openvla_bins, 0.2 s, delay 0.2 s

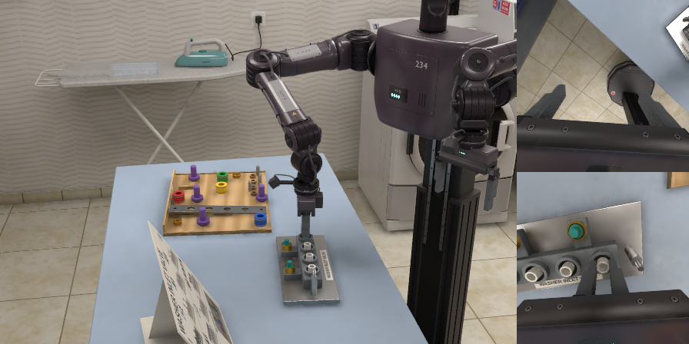R 130 161 1872, 2 91 42, 5 -42 91, 18. L 443 50 1469, 2 91 42, -67 -30 68, 110. Base. Camera 1861, -2 -91 -42

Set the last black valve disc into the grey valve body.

128 129 129 128 128 128 76 128 128 128 128 128 128 255 128 128 128
